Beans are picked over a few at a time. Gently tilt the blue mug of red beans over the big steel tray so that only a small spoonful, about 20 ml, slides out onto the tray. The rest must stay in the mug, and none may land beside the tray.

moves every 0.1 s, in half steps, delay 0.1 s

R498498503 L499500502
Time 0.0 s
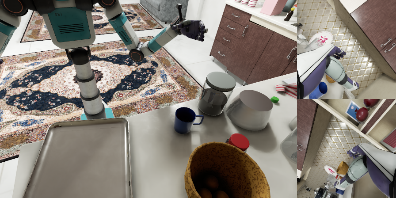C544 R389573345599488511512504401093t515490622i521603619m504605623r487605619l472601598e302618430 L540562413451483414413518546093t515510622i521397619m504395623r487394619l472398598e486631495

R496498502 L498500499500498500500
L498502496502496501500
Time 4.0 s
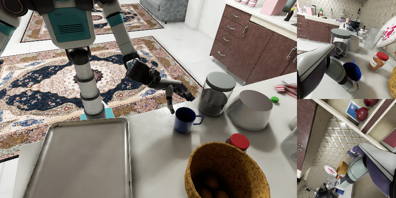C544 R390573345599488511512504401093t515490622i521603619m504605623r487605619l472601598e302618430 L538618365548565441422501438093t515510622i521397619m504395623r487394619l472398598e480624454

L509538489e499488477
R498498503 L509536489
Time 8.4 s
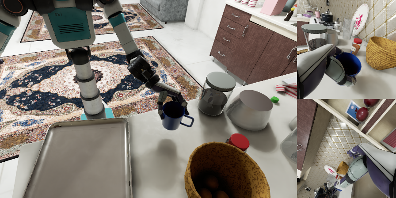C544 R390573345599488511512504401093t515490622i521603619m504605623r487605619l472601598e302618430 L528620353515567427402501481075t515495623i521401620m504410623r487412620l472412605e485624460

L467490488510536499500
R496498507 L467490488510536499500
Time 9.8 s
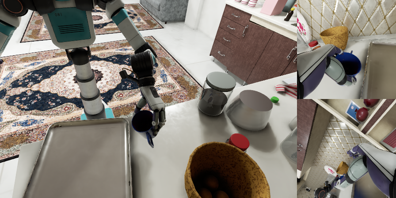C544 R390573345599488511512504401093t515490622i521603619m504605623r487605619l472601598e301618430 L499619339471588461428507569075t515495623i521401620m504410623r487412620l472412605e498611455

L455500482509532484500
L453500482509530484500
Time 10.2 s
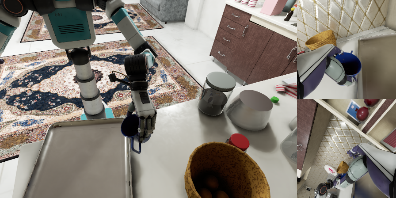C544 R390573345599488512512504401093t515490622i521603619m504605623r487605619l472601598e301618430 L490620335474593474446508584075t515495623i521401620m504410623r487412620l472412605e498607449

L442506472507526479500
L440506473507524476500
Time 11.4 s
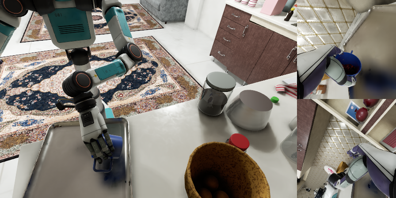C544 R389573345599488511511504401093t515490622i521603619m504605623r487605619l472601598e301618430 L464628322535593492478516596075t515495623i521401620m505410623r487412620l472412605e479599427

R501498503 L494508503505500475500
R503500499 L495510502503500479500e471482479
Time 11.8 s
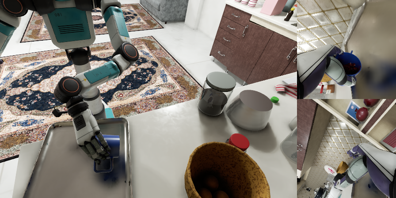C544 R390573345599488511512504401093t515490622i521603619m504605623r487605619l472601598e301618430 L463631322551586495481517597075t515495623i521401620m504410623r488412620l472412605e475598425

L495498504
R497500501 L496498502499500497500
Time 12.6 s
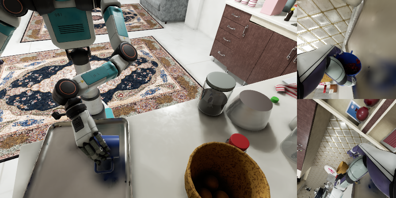C544 R390573344599488511512504401093t515490622i521603619m504605623r487605619l472601598e302618430 L464631322555584496481517597075t515495623i521401620m504410623r488412620l472412605e473597424

R494498506 L494496503502500497500
L491496500503500490500
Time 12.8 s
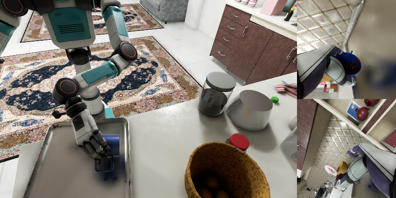C544 R390573345599488512512504401093t515490622i521603619m504605623r487605619l472601598e302618430 L463631323555584496481517597075t515495623i521401620m504410623r488412620l472412605e473597424

L490492501502500485500
R495498504 L489492503501500482500
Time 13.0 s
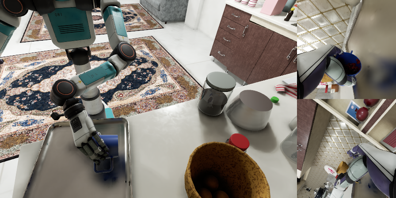C544 R390573345599488511512504401093t515490622i521603619m504605623r487605619l472601598e301618430 L463631322557582497481517597075t515495623i521401620m504410623r488412620l472412605e472597423

L493492505503500483500
L495494502502500485500
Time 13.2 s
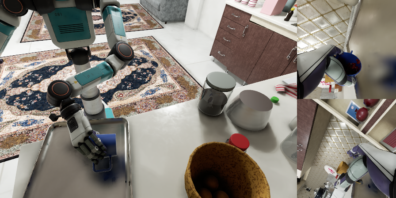C544 R389573345599488511512504401093t515490622i521603619m504605623r487605619l472601598e301618430 L461630322564577497483517597075t516495623i521401620m504410623r488412620l472412605e470596422

L495494502502500485500
L495494504502500488500e471480482
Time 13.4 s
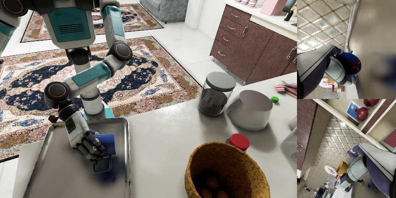C544 R390573345599488511512504401093t515490622i521603619m504605623r487605619l472601598e301618430 L461630322566575498483517597075t516495623i521401620m504410623r488412620l472412605e468596421

L493492505501502489500
R496498507 L494494506500500491500e475478483
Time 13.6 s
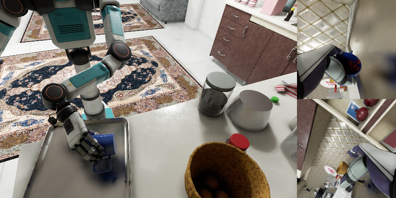C544 R390573344599488511512504401093t515490622i521603619m504605623r487605619l472601598e302618430 L461630322571571499485517597075t516495623i521401620m504410623r488412620l472412605e467595420

L492496507501500494500e473478482
R499498506 L484494507t500460490i500514503m500516498e470480481
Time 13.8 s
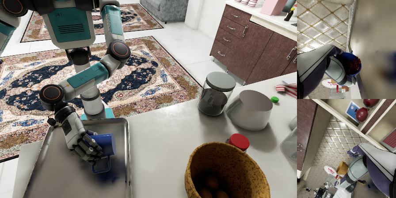C544 R389573345599488511511504401093t515490622i521603619m504605623r487605619l472601598e301618430 L460629321573568499485517597075t516495623i521401620m504410623r488412620l472412605e467593419

R500498504 L492496507e479480484
R502498501 L526496508e505482491
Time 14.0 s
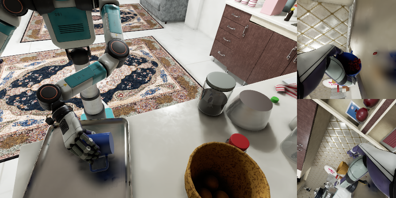C544 R389573345599488511512504401093t515490622i521603619m504605623r487605619l472601598e301618431 L458629322573568499486517597075t516495623i521401620m504410623r488412620l472412605e466592418

L541496509t502460490i499521503r500505500
L508496507500500500500
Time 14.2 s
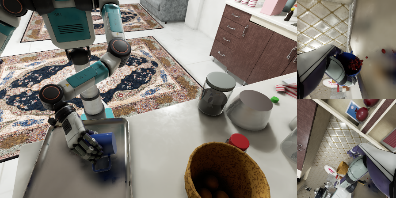C544 R390573345599488511512504401093t515490622i521603619m504605623r487605619l472601598e301618430 L462629322573568499485517597075t516495623i522401620m504410623r488412620l472412605e468590418

R495500504 L483496502e465488485
L504496505e489488491
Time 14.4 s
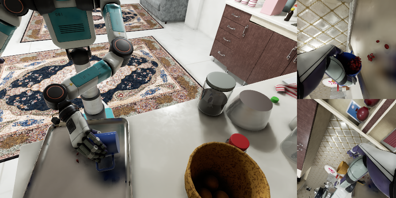C544 R390573345599488512512504401093t515490622i521603619m504605623r487605619l472601598e301618430 L463629323573568499485517597074t516495623i521403621m504410623r487413620l472412605e470590419

L534496510e506492497
L518498508
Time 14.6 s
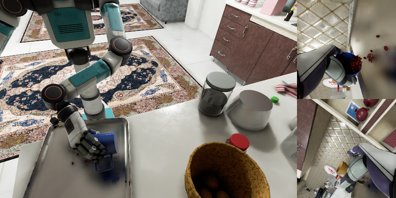C544 R389573345599488511512504401093t515490622i521603619m504605623r487605619l472601598e302618430 L464629323574568499485517597074t517495623i521403621m504410623r487413619l472412605e470589419

L489496503
R492498502 L480496503
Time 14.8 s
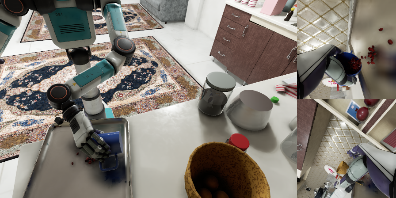C544 R390573345599488511512504401093t515490622i521603619m504605623r487605619l472601598e302618430 L465629323573568499485517597074t517495623i521403621m504410623r487413619l472412605e472589419

L493496505
hold
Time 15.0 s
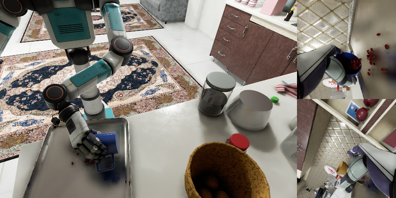C544 R389573345599488511512504401093t515490622i521603619m504605623r487605619l472601598e301618430 L463629322573568499485517597074t517495623i521403621m504410623r487413619l472412605e471589419

hold
hold
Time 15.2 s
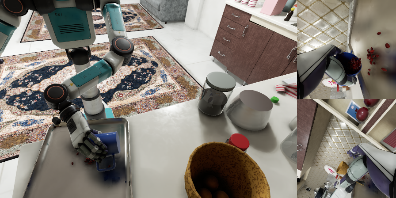C544 R390573345599488511512504401093t515490622i521603619m504605623r487605619l472601598e301618430 L464629323573568499485517597074t517495623i521403621m504410623r487413619l472412605e471589419

hold
hold
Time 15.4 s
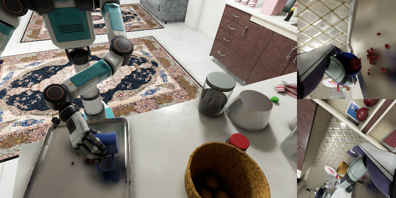C544 R389573345599488511512504401093t515490622i521603619m504605623r487605619l472601598e301618430 L464629323573568499485517597074t517495623i521403621m504410623r487413619l472412605e471589419

hold
L497496505499500497500
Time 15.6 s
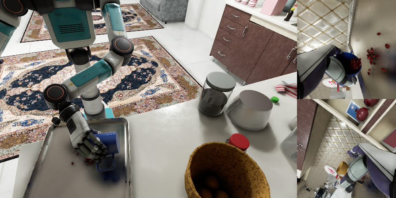C544 R390573345599488511512504401093t515490622i521603619m504605623r487605619l472601598e301618430 L464629323573568499485517597074t517495623i521403621m504410623r487413619l472412605e471589419

L495496504500500496500
L485496503
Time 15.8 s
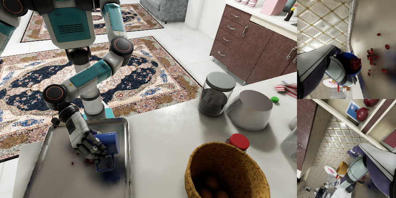C544 R390573344599488511512504401093t515490622i521603619m504605623r487605619l472601598e301618430 L463629322574567499486517597074t517495623i521403621m504410623r487413619l472412605e471589418

L479496504e463490484
L511494513e494490494
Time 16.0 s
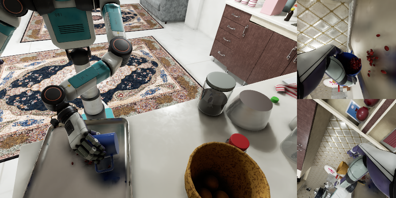C544 R390573344599488511512504401093t515490622i521603619m504605623r487605619l472601598e302618430 L463629322574567499486517597074t517495623i521403621m504410623r487413619l472412605e470589418

L548494513e519494504
L531498506e499496497
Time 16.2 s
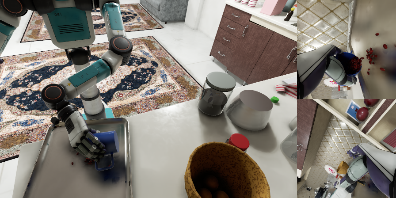C544 R389573345599488511512504401093t515490622i521603619m504605623r487605619l472601598e301618430 L465629323575566499485517597074t517495623i521403621m504410623r487413619l472412605e471588418

L489498499
L473494499
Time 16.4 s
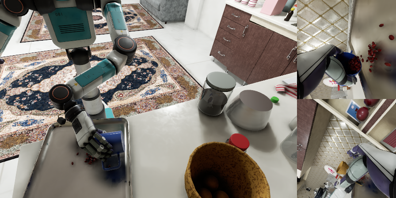C544 R390573345599488511512504401093t515490622i521603619m504605623r487605619l472601598e301617430 L468630324574567499486517597074t517495623i521403621m504410623r487413619l472412605e474588419

hold
hold
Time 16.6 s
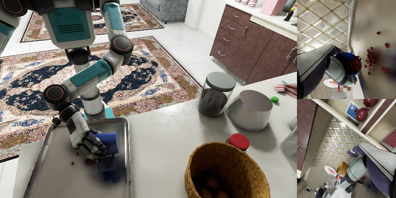C544 R389573345599488511511504401093t515490622i521603619m504605623r487605619l472601598e301617430 L464629323575567499486517598074t517495623i521403621m504410623r487413619l472412605e471588418

hold
hold
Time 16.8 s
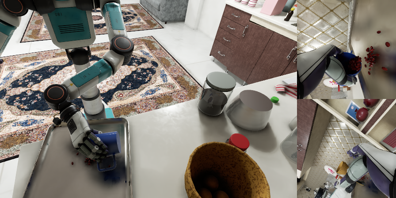C544 R390573345599488511511504401093t515490622i521603619m504605623r487605619l472601598e301617431 L465629323574567499486517598074t517495623i521403621m504410623r487413619l472412605e471588418

L499494506
hold
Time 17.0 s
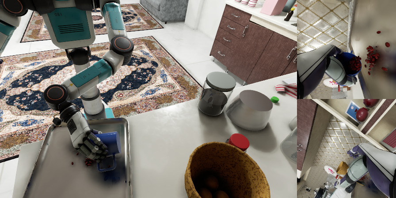C544 R389573345599488511512504401093t515490622i521603619m504605623r487605619l472601598e301617430 L464629323575567499486517598074t517495623i521403621m504410623r487413619l472412605e471588418

hold
hold
